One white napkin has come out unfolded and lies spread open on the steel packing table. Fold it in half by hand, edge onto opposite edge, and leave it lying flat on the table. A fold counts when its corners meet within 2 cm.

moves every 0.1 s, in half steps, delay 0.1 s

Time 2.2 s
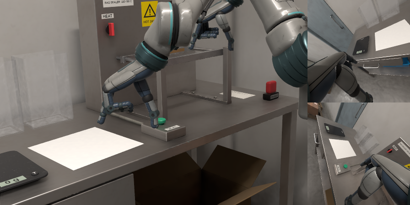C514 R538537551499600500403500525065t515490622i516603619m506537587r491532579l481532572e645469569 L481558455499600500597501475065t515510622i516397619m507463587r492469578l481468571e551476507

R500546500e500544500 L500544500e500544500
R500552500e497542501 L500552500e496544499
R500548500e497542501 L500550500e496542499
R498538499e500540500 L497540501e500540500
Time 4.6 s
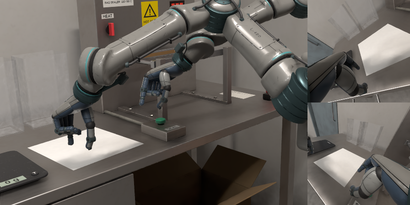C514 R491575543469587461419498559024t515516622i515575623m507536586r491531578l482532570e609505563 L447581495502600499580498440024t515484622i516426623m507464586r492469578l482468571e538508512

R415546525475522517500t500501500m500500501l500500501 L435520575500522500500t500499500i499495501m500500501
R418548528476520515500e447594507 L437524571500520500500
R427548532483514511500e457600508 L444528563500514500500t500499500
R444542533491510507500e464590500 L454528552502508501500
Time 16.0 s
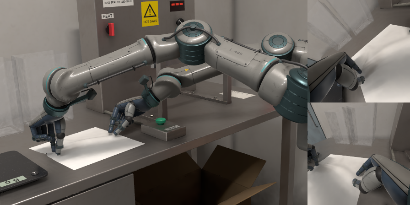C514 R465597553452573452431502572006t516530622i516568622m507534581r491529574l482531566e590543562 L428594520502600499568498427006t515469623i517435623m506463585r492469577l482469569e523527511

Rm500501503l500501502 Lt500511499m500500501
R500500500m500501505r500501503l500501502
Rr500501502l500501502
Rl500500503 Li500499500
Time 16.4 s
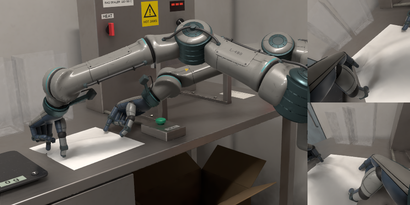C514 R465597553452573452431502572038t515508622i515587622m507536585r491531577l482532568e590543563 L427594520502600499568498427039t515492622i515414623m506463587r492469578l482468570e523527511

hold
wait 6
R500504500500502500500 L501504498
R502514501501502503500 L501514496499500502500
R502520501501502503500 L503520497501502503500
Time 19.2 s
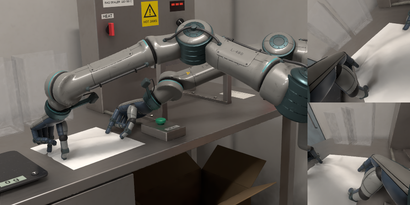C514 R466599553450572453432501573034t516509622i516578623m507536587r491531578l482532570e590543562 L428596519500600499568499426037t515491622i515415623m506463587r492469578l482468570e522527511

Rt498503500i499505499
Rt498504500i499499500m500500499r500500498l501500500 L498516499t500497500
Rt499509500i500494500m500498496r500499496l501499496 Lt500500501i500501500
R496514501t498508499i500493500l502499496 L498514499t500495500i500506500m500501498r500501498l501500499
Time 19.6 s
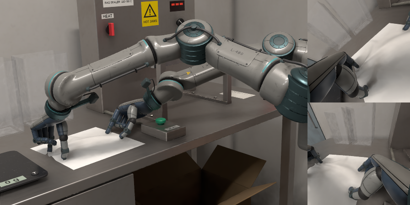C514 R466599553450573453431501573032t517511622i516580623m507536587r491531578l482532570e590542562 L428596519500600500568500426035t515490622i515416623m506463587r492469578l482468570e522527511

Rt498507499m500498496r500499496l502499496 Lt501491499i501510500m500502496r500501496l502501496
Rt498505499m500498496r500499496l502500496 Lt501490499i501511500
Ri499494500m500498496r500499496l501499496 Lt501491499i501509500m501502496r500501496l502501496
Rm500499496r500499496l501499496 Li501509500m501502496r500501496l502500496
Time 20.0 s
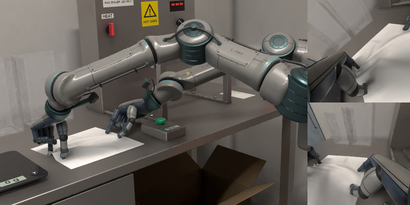C514 R466599553450573453432500573022t518519621i516577623m507533582r492530574l483531565e590543562 L428596520500600500568500426026t516483621i515421623m506465583r492470575l483469567e523527511

Rt498502500m500499496r500499496l500499496 Lt500496500i501509500m500501496r500501496l501500496
Rt498509499i500487498m500499496r500499496 Lt500497500m500501496r500501496l501501496
Rt498505500i499492499m500499496r500499496 Lt500495500i501510499m500501496r500501496l501501496
Rt498501501i499496500m500501499r500501498l500501502 Lt500495500i501511499m500501496r500501496
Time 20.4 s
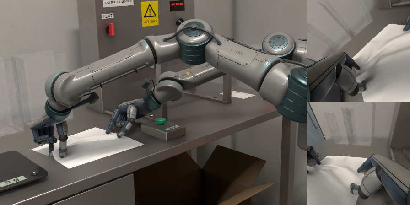C514 R466599553450573453432500573017t518521621i516574623m507532577r492529570l483530560e590543562 L428596520500600500568500426017t516477621i515425623m507467579r492471571l483470562e523527511

Rm500502504r500501502l500501506 Lt499497500i500508499m500501496r500501496l500499499
Rt498497501m500503507r500502505l500502507 Lt499500500i500504499m500500498r499500498
Rt498499501i499499500m500503507r500501505l500501507 Li500502500m500499501r499499499l500499503
Lt500502500i500501500m500499504r499499502l500499505
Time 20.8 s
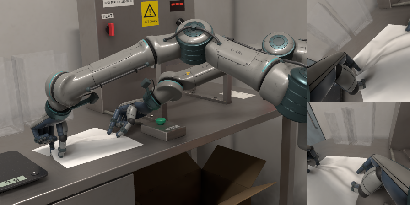C514 R466599553450573453432500573011t517525621i517569623m507533579r492530572l483531563e590543562 L428596520500600500568500426009t516473621i515430623m507468574r492472568l483470559e523527511

R502502494t498500501i499498500m500501503r499500502l500501504e502504511 L499508497t500503501m500499505r500499503l500499506
R506478489498498499500e512488521 L500498500m500499506r500499504l500499505
R515450482497494501500t498500500i499498500 L508484507t500502501i500499500m500499503l500500502
R533430472497492503500t499498500i499504500m499501503r500501502l500501502 L521472518t500507501i500493501m500499503r500499503l500500502
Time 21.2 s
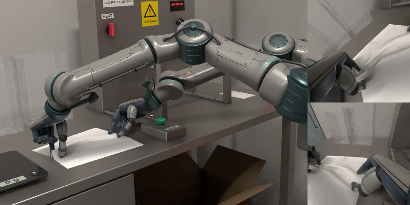C514 R466597552451572452431501572011t516525622i516568623m507535584r491531576l482532568e591542564 L428596520500600500568499426013t515476622i515431623m507466579r492470572l483469564e523527512

R552432466494492504500t499495500i499508500l500501502 L532466528t500513500i500485500m500499503r500499503l500500502
R552452472495494502500i500507500m500501502 L530478528498498499500t500514500i500484500m499499505
R531480485497496501500t500496500i500506500l500500502 L516492516m499499503r500499503l500499502
Ri500503500 Lm500499503l500499505
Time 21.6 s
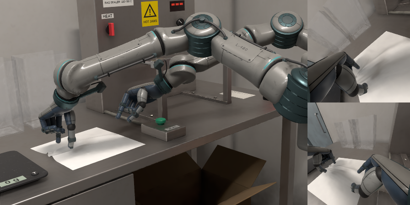C514 R476584546451570447428501569018t515522622i515574623m506536587r491532578l482533569e599526569 L434590525501600499568499427031t515487622i515418623m507465583r492469576l483469566e529523516

Ri500501500 Lm500499502
Ri500499500
hold
R497500501t500497500i500502500 L504500501
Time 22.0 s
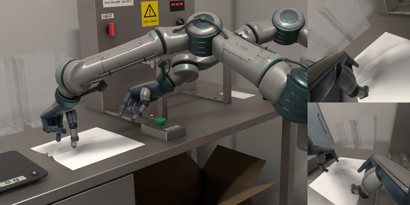C514 R477583545452569447427502568021t515520622i515576623m507536587r491532579l482532571e600525570 L434590525501600498568498427038t515491622i516413623m506464586r492468578l482468570e530523516

R484502509503502499500i500503500 L510500508
R472508518503504497500 L519500517
R467516522504504495500 L527502525
R467524522504504495500 L532504528
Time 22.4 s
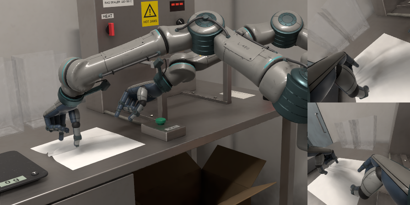C514 R473584547452571448428501569024t515518622i515578623m507536587r491532579l482532571e598529569 L436590527501600498568498427038t515491622i516413623m506464587r492468578l482468570e532522518

R472534518503504497500 L532506528
R481540512505504498500 L530508528502500501500
R488540509505504498500 L527510525
R494534504503504497500 L521510518
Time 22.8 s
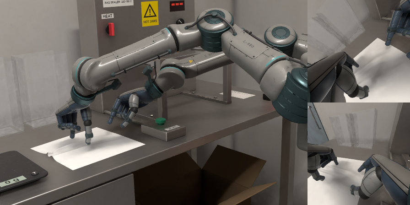C514 R468591551453574452430501571025t515517622i515578623m507536587r491532579l482532571e593538566 L444591533501600499568499427038t515491622i516413623m506464587r492468578l482468570e539521523

R497524501 L515510512
R497516501503502499500 L510510508
hold
R500502500
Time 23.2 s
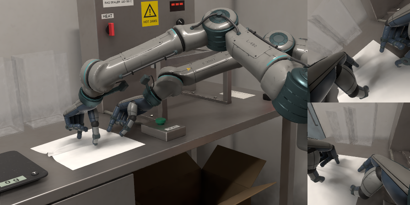C514 R467597552453576454431501572025t515517622i515578623m507536587r491532579l482532571e591542563 L447594536501600499568499427038t515491622i516413623m506464587r492468578l482468570e542521525

hold
hold
L500504500
L500516500
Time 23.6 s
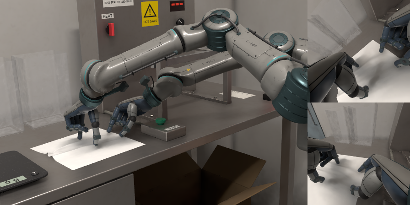C514 R467597552453576455431501573025t515517622i515578623m507536587r491532579l482532571e591542563 L447594536501600499568499427038t515491622i516413623m506464587r492468578l482468570e542521525

L497524501
L497520501
L500514500
hold
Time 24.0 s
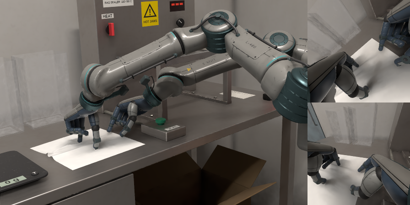C514 R467597552453576455431501573025t515517622i515578623m507536587r491532579l482532571e591542563 L447596536501600499568499427038t515492622i515413623m506464587r492468578l482468570e541522525

Li499501500
L500512500t500501500
hold
R498502499 Li500501500
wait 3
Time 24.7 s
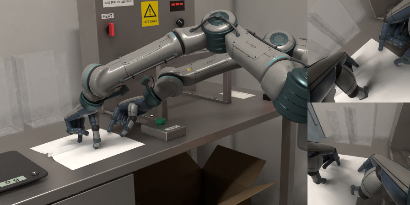C514 R467597552453576455431501573025t515517622i515578623m507536587r491532579l482532571e591542563 L447596536501600499568499427039t514492622i515413622m506464587r492468578l482468570e541522525

Lt501499501i501506501
Lt501497500i500504500
Li500506501
L499510497i500504500
hold
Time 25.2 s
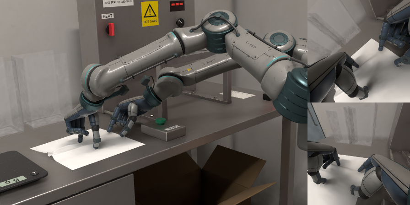C514 R467597552453576455431501573025t515517622i515578623m507536587r491532579l482532571e591542563 L447596536501600499568499427037t515492622i515415623m506464587r492468578l482468570e541522525

Lt500497500
L500512500i500502500
Lt500498501i501500500
Lt500497500i500504500m500500499r500501498l500500499
Lt501492500i501510500m500502496r500501496l501501497
Ll502501496
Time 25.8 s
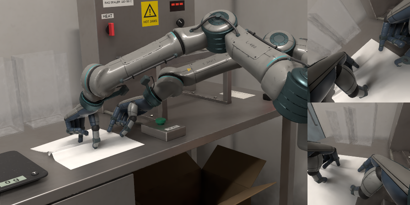C514 R467597552453576455431501573025t515517622i515578623m507536587r491532579l482532571e591542563 L447596536500600499568499427033t515489622i515417623m506464586r492469578l482468570e541522525

L501510498t501492499i501510500m500502496r500501496l502501496
Lt501493500i501509500m500502496r500501496l502501496
L501512498t500494500i501508500m500502496r500501496l501501496
Lt500495500i501508500m500501496r500501496l501501496
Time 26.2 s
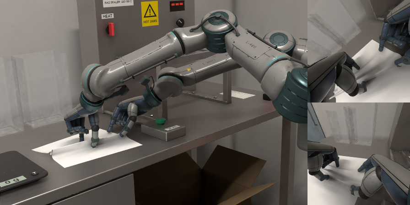C514 R467597552453576455431501573025t515517622i515578623m507536587r491532579l482532571e591542563 L447596536500600500568500427019t516479621i515424623m506467581r492470573l484470564e541522525

Lt500495499i501509499m500501496r500501496
Lt500493499i500511499m501501496r500501496l500500498
Lt500496500i500509499m501501496r500501496l500499499
Lt500499500i500504499m500500498
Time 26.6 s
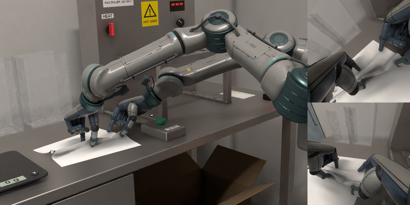C514 R467597552453576455431501573025t515517622i515578623m507536587r491532579l482532571e591542563 L447596536500600500568500427008t516473620i515431623m507468576r492471569l484471560e541522525

Lt499500501i500502500m500498500r499499498l500499502
Lt499501501m499498503r499499501l500499503
Lt499501501i500501500m500498505r499499502l500499505
Li500502500m500499505r500499503l500499505
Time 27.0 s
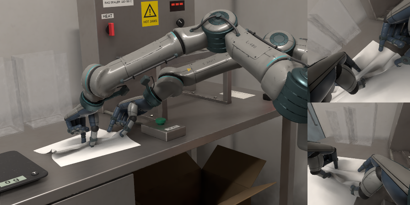C514 R467597552453576455431501573025t515517622i515578623m507536587r491532579l482532571e591542563 L447596536500600500568500427007t516472621i515433623m507467576r492470569l483469561e541522525

Lt499500501m500499505r500500503l500499505
Lr500500502l500500502
Lt499502501i500499500m499499504r500500502l500499502
Rt500501500i500503500 Lt500504500i500496500m499498504r500499503l500499502
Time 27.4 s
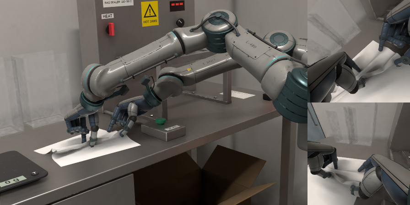C514 R467597552453576455431501573025t515517622i515578623m507536587r491532579l482532571e591542563 L447596536500600499568499427006t516471621i515434623m507466582r492470574l482469565e541522525

Rt500505499i500498500m500499499r500499498l501500499 Lt500505500i500495500m500498505
Rt500499500i500501500m499500500r500500499l501500500 Lt499506501i500495500r500499503l500499502
Rt500503500 Lt499505501i499494500l500499504
Rt501507499i501496500m500499497r500499496l501500498 Lt499504501i499493500
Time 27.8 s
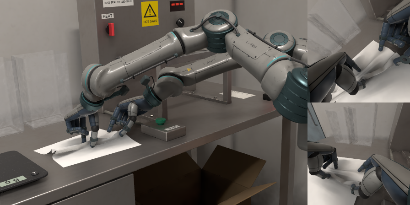C514 R467597552453576455431501573023t515519622i515578623m506536586r491531578l482532570e591542563 L447596536500600500568500427011t515474621i515433623m506464587r492469577l482468567e541522525

Rt501509499i501494500m501498496l501499496
Rm501498496r500499496l502499496 Lt500499500i500498500m500500499l500500501
Rt499494501i499502500m500501503r500500502l500501502 L499510497t500494499i501505500m500501497r500501497l500501499
Rt499490501i499505500m500501503r500501503l500501502 Lt500491498i501508499m500502496r500501496l501501496
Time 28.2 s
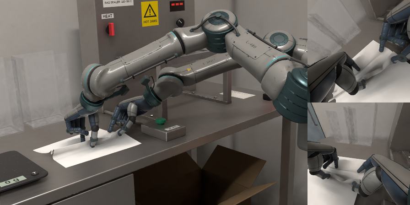C514 R467597552453576455431501573012t516527621i516573623m507534583r492531575l483531566e591542563 L447596536500600499568499427013t515475621i515430623m507464587r492469578l482467570e541522525

L498512499m500502496r500501496
Rm500501501l500501502 Lt501494499i501508499m500502496r500501496l502500496
Ri500501500l500500502 Lm500502496r500501496l502500496
Lm500502496r500501496
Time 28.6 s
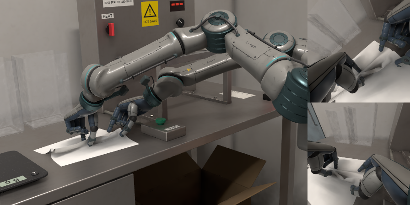C514 R467597552453576455431501573025t515517622i515578623m507536586r492532578l482532569e591542563 L447596536500600500568500427000t516466620i515436622m507466582r492470574l483468565e541522525

Ri500501500 Lt500498499i501505499m500501496r500501496l501501496
Lt500497499m500501496r500501496l500501496
Ri499501500 Lm500501496r500501496
Ri500499500 Lm500501496r500501496l500500497
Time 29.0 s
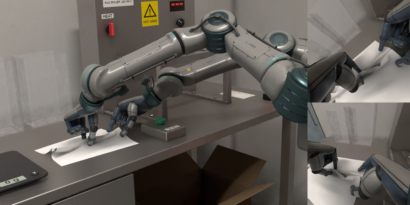C514 R467597552453576455431501573026t515517622i515579623m507536587r492532578l482532570e591542563 L447596536500600500568500427000t516463619i516439622m507468577r492471569l483469560e541522525

Ri499501500 Lm500501496r500501496
Ri500501500 Li500502500m500500496r500500496l500500498
Ri500501500
Li500502500m500500497
Ri500501500 Lt500498501i501503499m500499498r500499498
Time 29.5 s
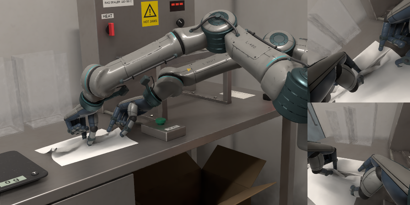C514 R467597552453576455431501573026t515517622i515580623m507536587r492532578l482532570e591542563 L447596536500600500568500427000t516462619i516440622m507468572r492472565l483469557e541522525

Lt499499502i500502500m500499501l501500502
Lt499500502i500501500m500499504r499499501l501500504
Lm500499506r499499503l500500506
L501510498m500499506r499499504l500499506
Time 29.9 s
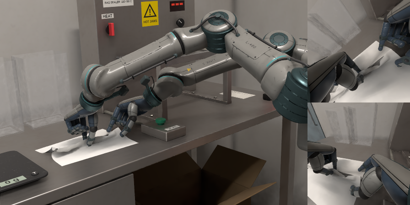C514 R467597552453576455431501573027t515517622i515580623m507536587r492532578l482532570e591542563 L447597536500600499568499427000t516460620i516441622m507467573r492471566l483469558e541522525

Lt499501501i500501500m500499506r500499504l500499506
Lm500499505r500500504l500499505
Lm500499504r500500503l500499505
Lm500499504r500500502
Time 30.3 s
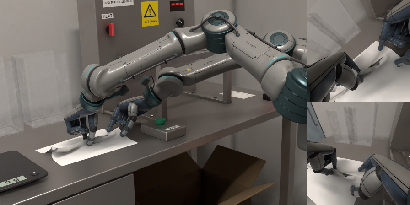C514 R467597552453576455431501573027t515517622i515580623m507536587r492532578l482532570e591542563 L447597536500600499568499427000t516459620i516442622m507466580r492470573l482469565e541522525

Lr500499502l500500503
Lm500499503
hold
Lm499499503l500499502
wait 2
Rt500502500
R497506501 Lr499500500
R497508501t500503500i500494500
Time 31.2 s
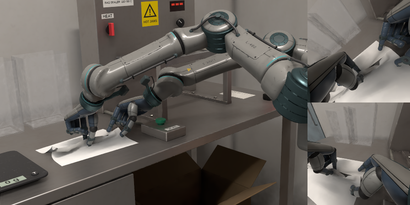C514 R467597552453576455431501573026t515517622i515580623m507536587r492532578l482532570e591542563 L447597536501600499568499427000t516459620i516442622m506464584r492469576l482468569e541522525

R497508501i500493500
Li500499500
Rt500501500i500496500
Rt500499500i500493500
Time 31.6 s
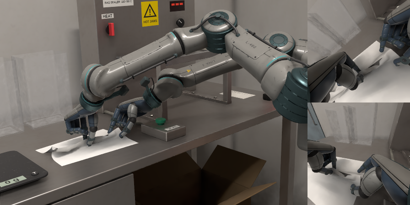C514 R467598552453576455431501573021t515520622i515574623m507536587r492532578l482532570e591542563 L447597536501600499568499427000t516459620i516442622m506464584r491469576l481468569e541522525

Rt500505499i501487499m500499497r500499496l500500498
Rt500504500i500495500m499500500r500500499l500500501
Rt500504500m500500501
Rt500503500
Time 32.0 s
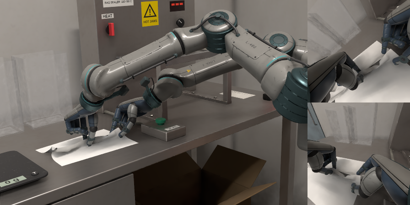C514 R467598552453576455431501573012t515523622i515565623m506536586r492531577l482532569e591542563 L447597536500600499568499427000t516459620i516441622m506464584r491469576l481468569e541522525

R498504499t500504500l500501501
R498506499t500504500i501495499
Rt500504500
R499504502t500504500i501497499
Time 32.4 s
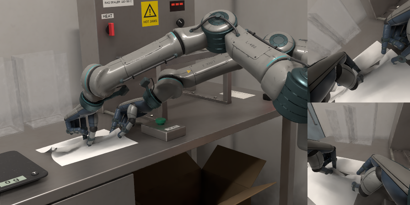C514 R467598552453576455431501573008t515527622i516564622m507536587r492532578l482532570e591543563 L447596536500600499568499427000t516459620i516441622m506464584r491469576l481468569e541522525

Rt500504500i500502500
R497506501t499504500i499504501
Rt499504500i499504501
Rt498504500i499507501
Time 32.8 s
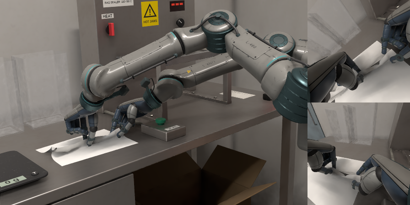C514 R467598552453576454431501573005t517531622i516565622m507536587r492532578l482532570e591543563 L447596536500600499568499427000t516459620i516441622m506464584r491469576l481468569e541522525

Rt498504500
Rt499504500
R497506501t499504500
Rt498504500
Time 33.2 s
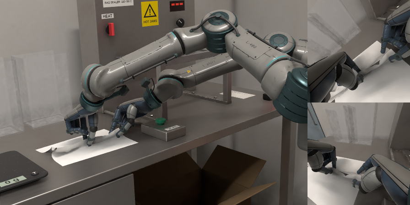C514 R467598552453576454431501573003t517534622i515569623m507536587r492532578l482532570e591543563 L447596536500600499568499427000t516459620i516441622m506464584r491469576l481468569e541522525

Rt498499500i500499500
Rt499503498i501492499m500500499r500499499l501500500
Rt499508497i501487498m500498496r500499496l501499496
Rl502499496
Rm500498496r500499496l502499496
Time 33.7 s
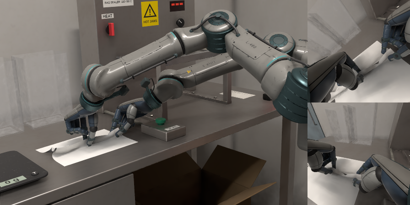C514 R467599552453576455431501573000t517538621i516563622m507536586r492531577l482532569e591543563 L447596536500600499568499427000t516459620i516441622m506464584r491469576l481468569e541522525

Rt500506499i501495499m500498496r500499496l502500496
R497504501t499506499i501495499m500498496r500499496l501499496
R497506501t499507499m500498496r500499496l501499496
Rt499508498i501493498m500498496r500499496l500499496
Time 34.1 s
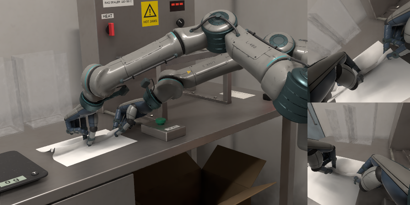C514 R467599552453576455431501573000t517543620i517557621m506534583r492530573l484531563e591543563 L447596536500600499568499427000t516459620i516441622m506464584r491469576l481468569e541522525

Rm500499496r500499496
Rm501499496r500499496l500500497
Rm501499496r500499496
Rm501499496r500500496 L498508499t500503502
Rm500499496r500500496l500501499 L496496499t499506502i499497501m500500501r500500501l501500501
Rm500499496 L495484496t499509502i499495501m500500502
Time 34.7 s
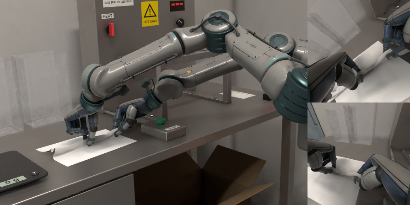C514 R467599552453576454431501573000t518543621i517558621m507534579r492528567l483530558e591543563 L447596536500600499568499427000t516459620i516441622m506464585r491469576l481468569e541522525

Rm500499496r500500497 L490472492t500521501i499482501r500500502l501500502
Rm500499496 L483468488t500519500i499483501r500500501
Rm500499496 L473472480
Rm500499496 L466478471
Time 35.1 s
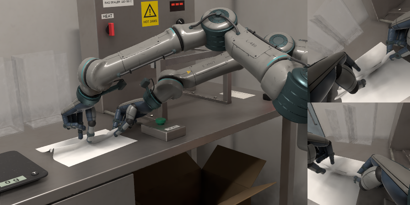C514 R467599552453576454431501573000t518544621i517558621m507533576r492529564l483531557e591543563 L445591534501600499568499427016t515477622i515427623m506464586r491469578l482468570e540521524

Rm500499496 L461486467
L458494468
L459502466498502499500
L461510467
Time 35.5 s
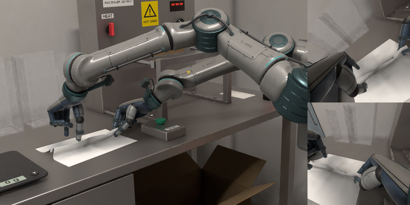C514 R467599552453576454431501573000t518544621i517558621m507532571r492529564l483531557e591543563 L437587528501600499568499427025t515483622i515422623m506464586r491469578l482468571e533521518

L464520470500500500500
L470526477
L481526487
L491522495
